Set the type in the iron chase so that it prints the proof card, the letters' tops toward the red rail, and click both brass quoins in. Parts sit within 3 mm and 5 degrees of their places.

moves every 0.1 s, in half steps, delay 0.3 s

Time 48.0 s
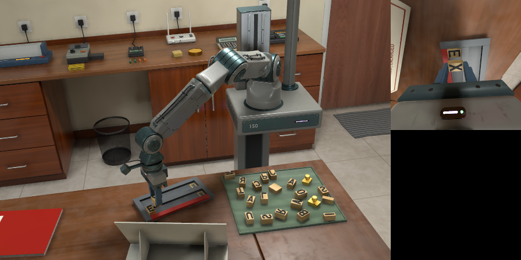C529 R453721524500600500452500588035e519621568

R500524500
R501526499
R500524497
R497520497
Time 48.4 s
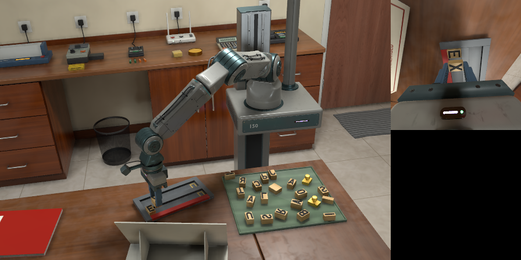C529 R453723524500600500453500588035e518623568

R496514499
R496510499
hold
R499502499500500500500
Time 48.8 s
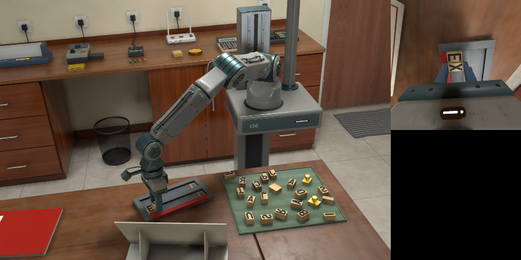C529 R453728524500600500452500588035e517626567

hold
hold
R499500499500500500510
R497500500500500500509
hold
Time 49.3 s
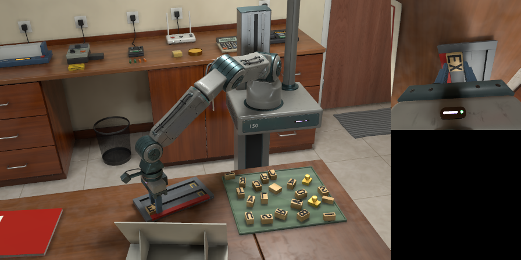C529 R453729524500600500452500588035e517627567

R500500500
R506486500
R513460501
R543448509500498500500e544442502
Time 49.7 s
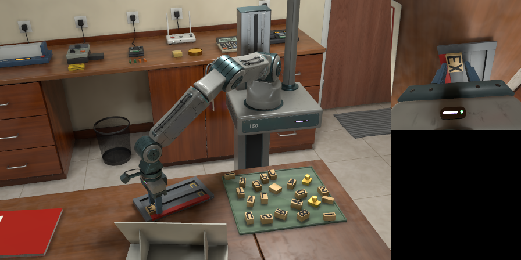C529 R453729524500600500452500588044e517627567

R587458520500496500500e572422500
R620476525500496500500e588416504
R630490529500494500500e588424510
R631498531500492500500
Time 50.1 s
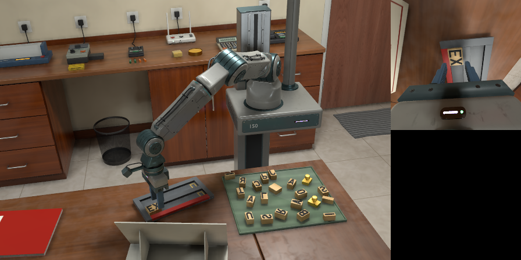C529 R459722525500600500452500587044e525616567

R632500530501492499500
R633500528501494499500
R632502527503494500500
R630500529503492500500
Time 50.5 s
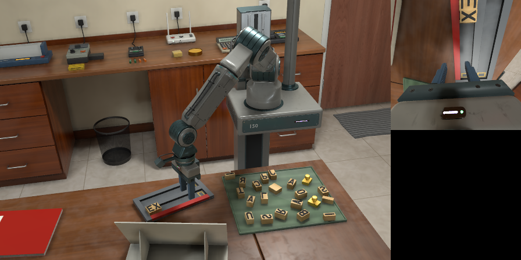C529 R486719530500600499447501585044e543601570

R630500529500492500500
R630500529500494500500
R630500529501494499500e577474529
R626502527501492499500
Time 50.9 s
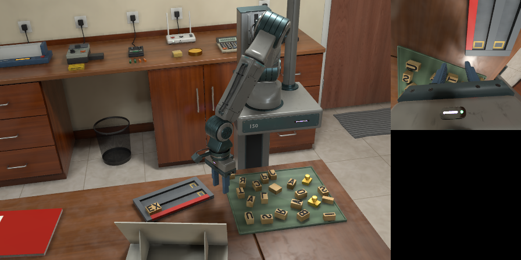C529 R515719536500600500443500582044e559592576

R616504527
R596508522500496500500
R572516516
R543516509
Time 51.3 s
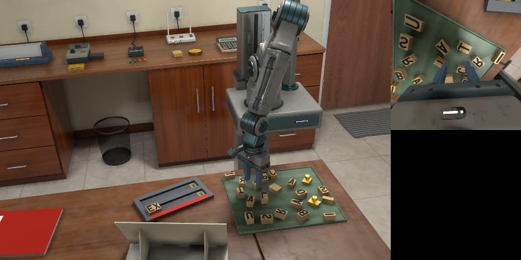C529 R542720542500600500439500579044e574587582

R519508503
hold
hold
hold
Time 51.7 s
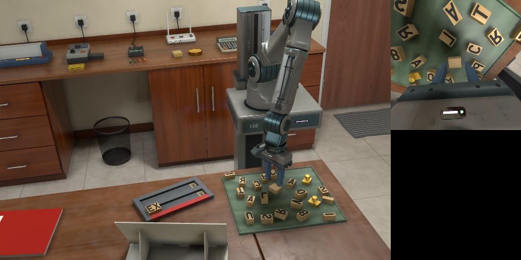C529 R555722544499600500438500578044e579587583

R500510500500498500500
R500522500
R500528500
R500526500
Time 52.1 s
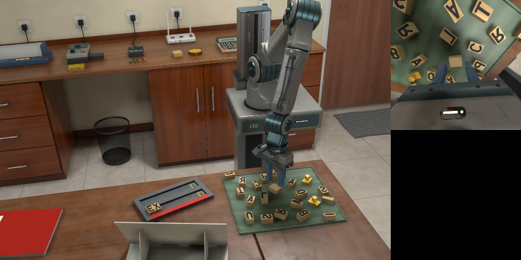C529 R556723544500600500438500578044e579587582

R500520500
R500514500
hold
R500502500
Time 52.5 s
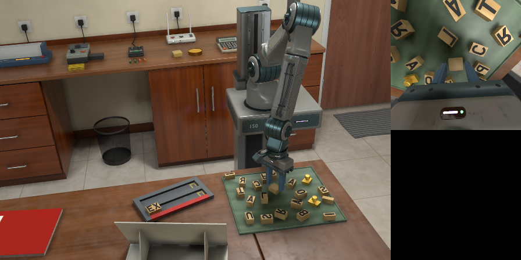C529 R556728544500600500437500578044e578591579

R500502500500500500483
hold
R500500500
hold
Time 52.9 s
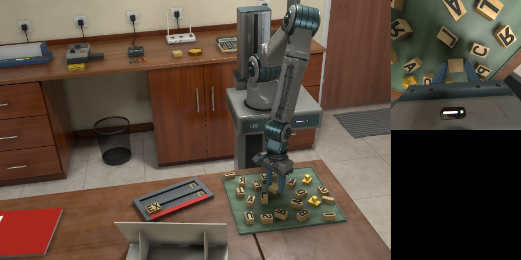C529 R556730544500600500437500578035e577591578

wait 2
R499470501
R490442499
R454438491
R411452482501502499500
R383472475501506499500e445500486
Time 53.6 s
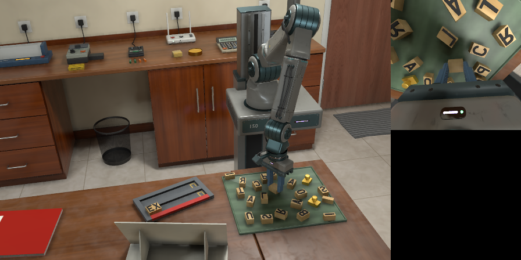C529 R556725544500600500437500578035e578588582

R373488477500508500500e441516473
R371498476499508501500
R370498474500508500500
R370498474500508500500
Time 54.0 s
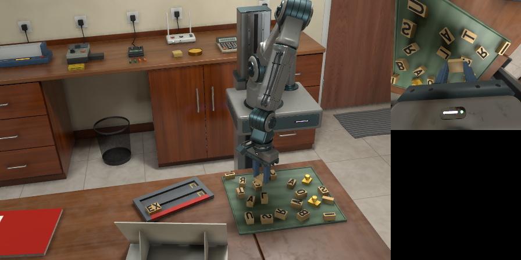C529 R536717541500600500440500580035e568587580

R371500476499508501500
R371500476499508501500
R370500474500506500500
R370500474500506500500
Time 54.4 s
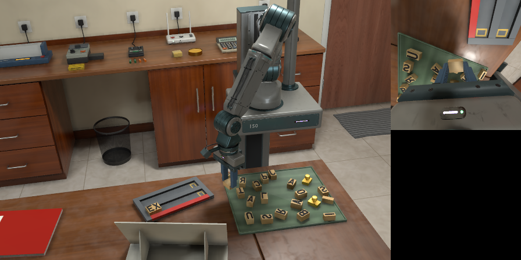C529 R508716536500600500444500583035e552594574

R373500474499508501500e428556481
R383504478499508501500e431560484
R397510480499506501500e433560488
R421520486499504501500
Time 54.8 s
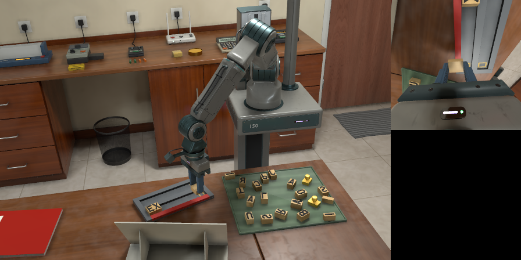C529 R480717531501600501449500586035e536605570

R447526490
R476520494
hold
hold
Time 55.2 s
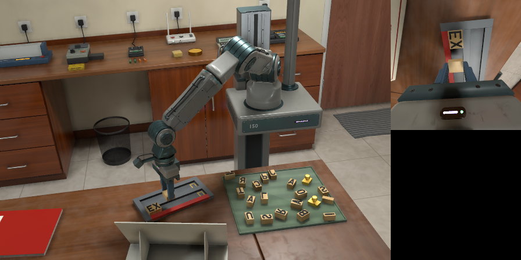C529 R461720527500600500452500588035e524616568

hold
R500506497500502500500
R500514497
R500522497
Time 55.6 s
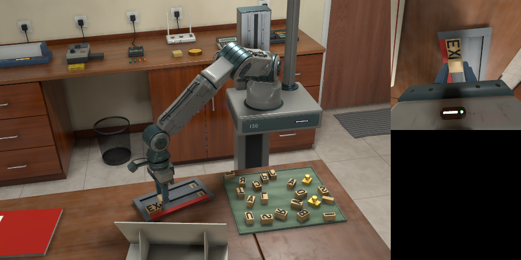C529 R459721527500600500452500588035e523617568

R500526500
R499524501
R497520500
R497514497
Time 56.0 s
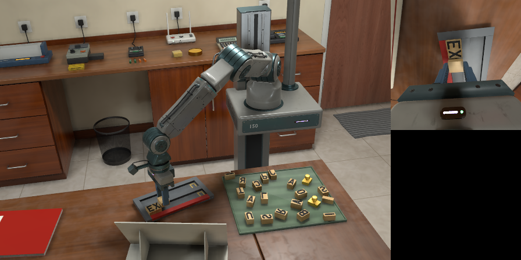C529 R459725526500600500453500588035e522620567

R497510497
hold
hold
hold
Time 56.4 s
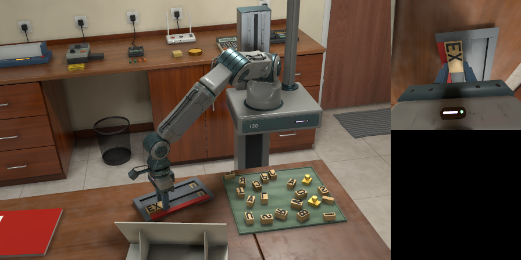C529 R458729526500600500453500588035e521622566

R500500500
hold
hold
hold
R500500500500500500510
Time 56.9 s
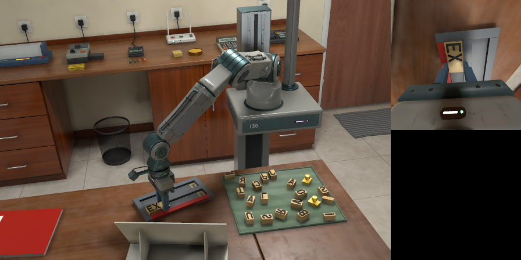C529 R458729526500600500453500588035e521622567

R500500500500500500509
hold
R500500500
R503490500
R507468501
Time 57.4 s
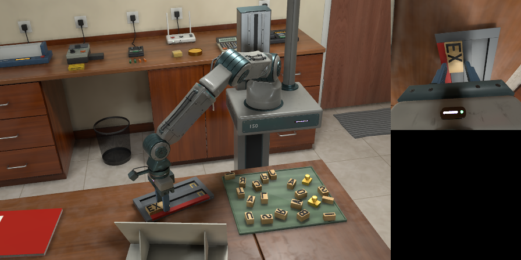C529 R458729526500600500453500588044e521622567

R528452501500504500500
R571456505500512500500
R609470507500518500500
R627486509500522500500
R628496510501526499500
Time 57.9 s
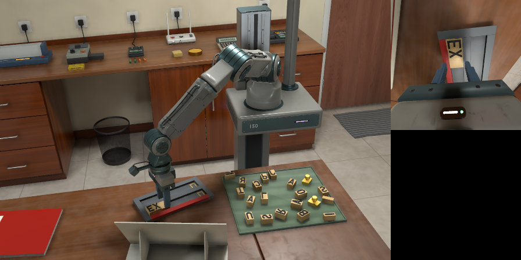C529 R463722527500600500455500589044e528614567

R629500512501526499500e594464504
R629500512501526499500
R631500510500526500500
R628500510500526500500
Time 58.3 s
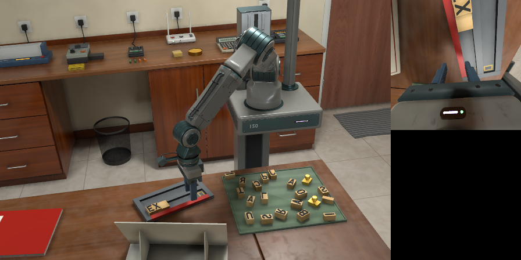C529 R489720528500600500471500596044e547603568

R628500510501526499500
R624502509501524499500
R614504508501522499500
R598508508500518500500
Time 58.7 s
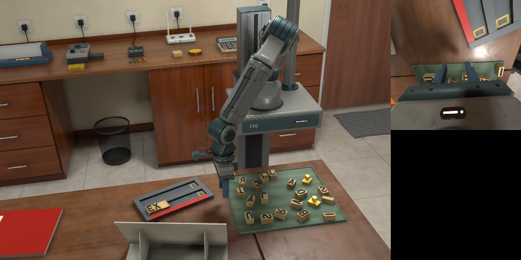C529 R517719530500600499490501599044e566597572

R573514506500512500500e554504509
R548516503501506499500e536510502
R523510502e514506499
hold
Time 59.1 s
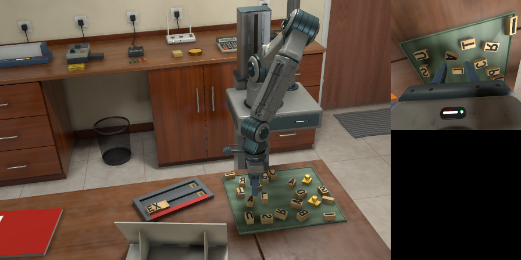C529 R540721531500600499505501600044e580595575

R500500500500500500500
hold
R500500500
R499502501
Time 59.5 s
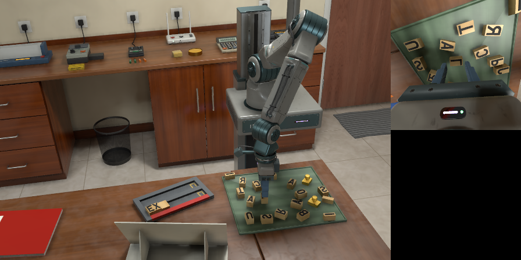C529 R544722532500600500507500600044e582596575

R501512501
R501524501
R500528500
R500526500
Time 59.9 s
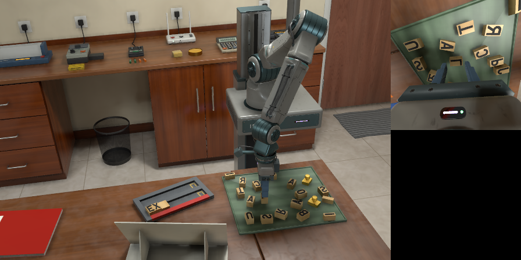C529 R544723532500600500507500600044e582597575

R500518500
R500510500
R500506500
hold
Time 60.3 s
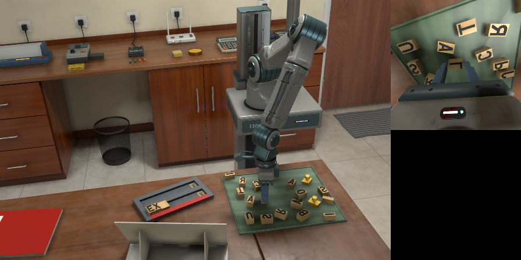C529 R545729532500600500507500600044e581600572

hold
R500500500500500500483
hold
hold
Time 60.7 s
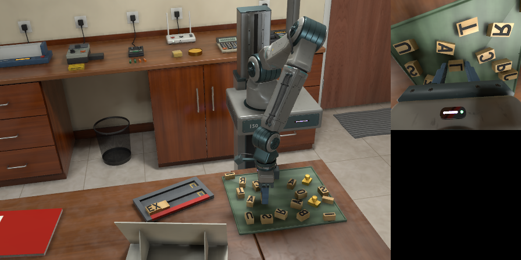C529 R545730532500600500507500600044e581601572

hold
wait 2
R499472501500500500490
R492446500
R457438499500494500500
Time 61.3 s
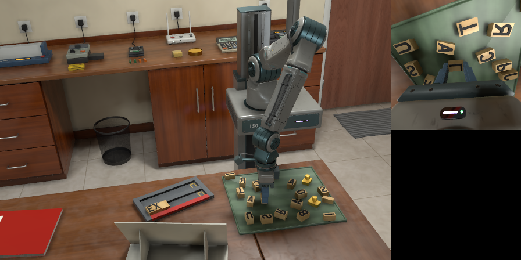C529 R545730532500600500507500600035e581601572

R419448497500488500500
R389468494500482500500
R378486495500476500500
R374498497500472500500
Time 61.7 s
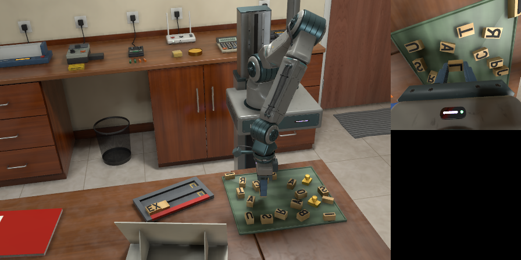C529 R539720532500600500504500600035e577594575

R372500495500472500500
R374500497499474501500e418526483
R375500495499474501500e419528486
R375498495499472501500e416532489
